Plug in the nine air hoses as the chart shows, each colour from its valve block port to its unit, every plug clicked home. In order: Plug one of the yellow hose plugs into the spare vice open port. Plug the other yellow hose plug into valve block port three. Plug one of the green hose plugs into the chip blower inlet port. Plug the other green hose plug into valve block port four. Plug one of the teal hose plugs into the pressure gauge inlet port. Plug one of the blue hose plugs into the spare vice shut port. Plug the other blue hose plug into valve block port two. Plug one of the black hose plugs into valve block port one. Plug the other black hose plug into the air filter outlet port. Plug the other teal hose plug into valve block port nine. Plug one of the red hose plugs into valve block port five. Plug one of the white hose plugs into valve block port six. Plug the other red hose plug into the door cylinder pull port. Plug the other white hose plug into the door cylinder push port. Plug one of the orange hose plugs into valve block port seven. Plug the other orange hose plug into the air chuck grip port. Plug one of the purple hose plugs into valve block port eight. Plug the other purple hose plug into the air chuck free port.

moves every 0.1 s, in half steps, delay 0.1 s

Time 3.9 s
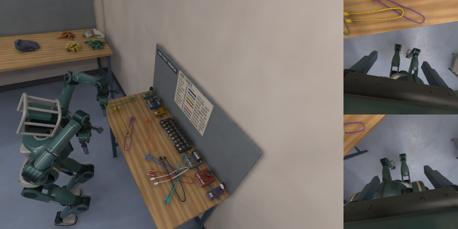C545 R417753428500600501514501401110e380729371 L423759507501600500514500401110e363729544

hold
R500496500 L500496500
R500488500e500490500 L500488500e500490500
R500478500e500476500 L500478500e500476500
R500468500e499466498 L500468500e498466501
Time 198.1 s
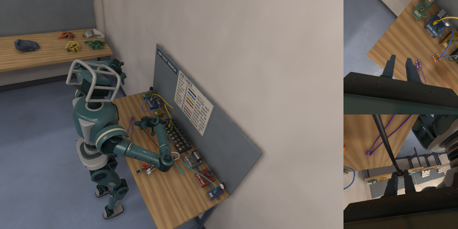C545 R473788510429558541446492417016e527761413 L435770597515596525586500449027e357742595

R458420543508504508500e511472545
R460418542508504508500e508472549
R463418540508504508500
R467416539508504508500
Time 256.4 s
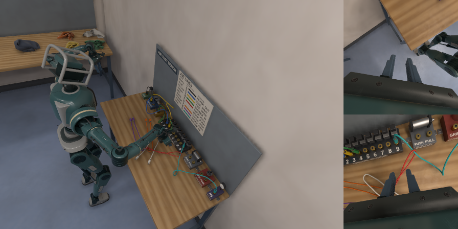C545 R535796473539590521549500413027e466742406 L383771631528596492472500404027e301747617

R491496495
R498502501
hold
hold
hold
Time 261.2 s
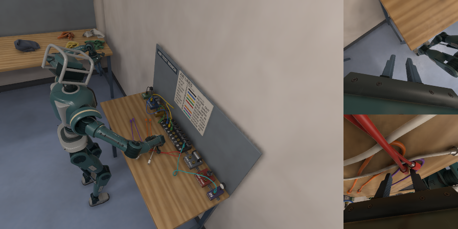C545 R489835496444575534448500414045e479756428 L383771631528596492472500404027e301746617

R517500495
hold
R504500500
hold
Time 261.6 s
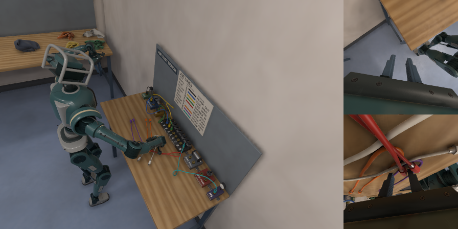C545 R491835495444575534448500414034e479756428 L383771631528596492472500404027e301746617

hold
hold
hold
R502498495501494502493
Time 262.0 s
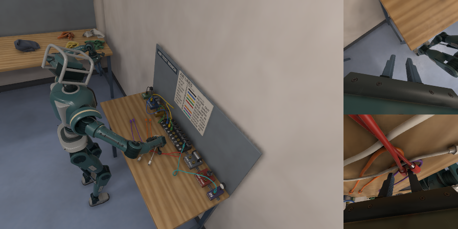C545 R491835494444575534448500414034e479756428 L383771631528596492472500404027e301746617

R501498488502490504500
R503500488
R504502489
R503506492
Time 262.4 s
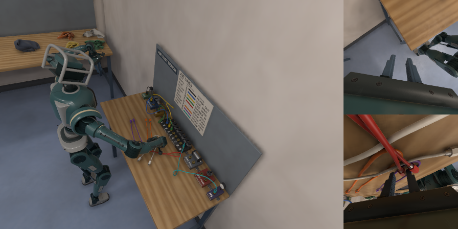C545 R492835493441574532452500412027e479757429 L383771631528596492472500404027e301746617

R500510496
hold
hold
R500502500500498500473
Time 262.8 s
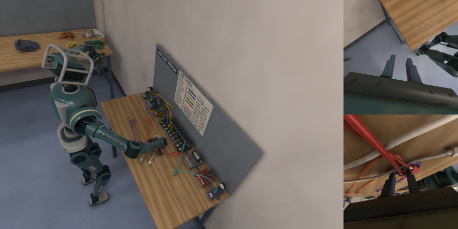C545 R492836492441574532452500412027e479757429 L383771631528596492472500404027e301746617

hold
hold
R500500500
hold
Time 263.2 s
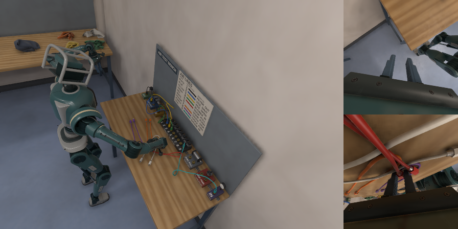C545 R492836492441574532453500412016e479757429 L383771631528596492472500404027e301746617

hold
R500500500500500500506
hold
R500498500
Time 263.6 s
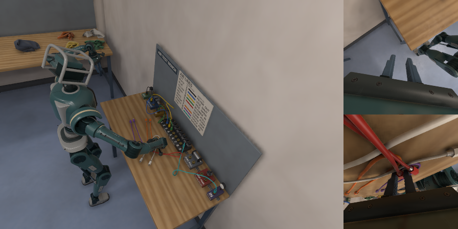C545 R492836492441574532453500412021e479757429 L383771631528596492472500404027e301746617

hold
R504500498
R507500497
R509500496
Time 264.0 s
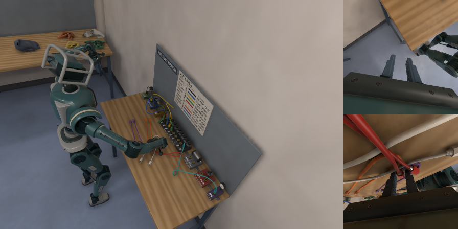C545 R492836492441574532453500412022e479757429 L383771631528596492472500404027e301746617

R505502498
hold
hold
R500500500500500500478
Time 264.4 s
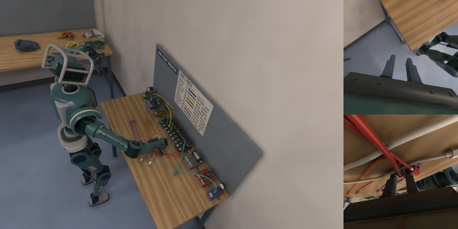C545 R493836491441574532453500412022e480758430 L383771631528596492472500404027e301746617

hold
hold
hold
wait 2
R500478500
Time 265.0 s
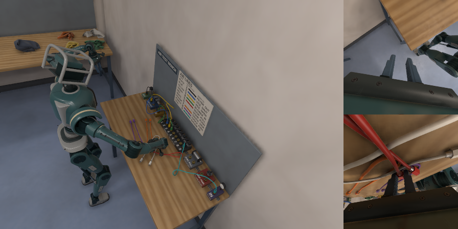C545 R493836491441574532453500412016e480758430 L383771631528596492472500404027e301746617

R502456499500500496500e500472485
R506438499500494485500
R507430501500486471500
R512430503499480463500
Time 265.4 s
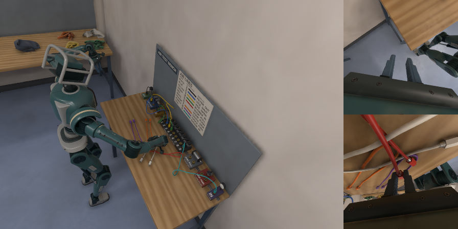C545 R494828491444577531454503411016e479752426 L383771631528596492472500404027e301747617

R515432504499478459500
R518434507500478456500
R523436512500478456500
R529440516500478456500
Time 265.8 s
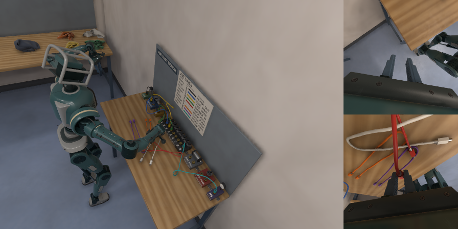C545 R497813492466591524471514405016e476744419 L383771631528596492472500404027e301747617

R533442520500478456500
R541448528501478458500e505474511
R548456534501478458500e508472518
R555470539500478456500
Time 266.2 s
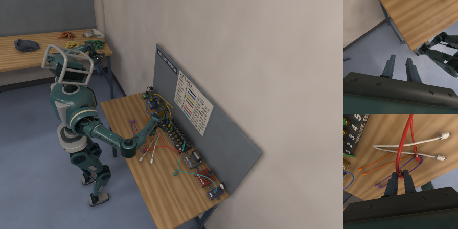C545 R504801497493598520493520402016e475739419 L383770631528596492472500404027e301747617

R557484545500478456500
R562498547500478456500
R563510544500478456500
R564516541502478455500
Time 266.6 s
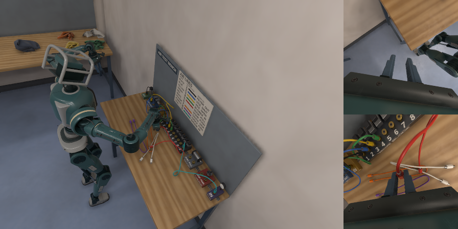C545 R516797506521595521516518403016e478736425 L383771631528596492472500404027e301747617

R564522540502478455500
R562524536502478455500
R562526536501478458500e512516527
R565530537500480461500e513520529
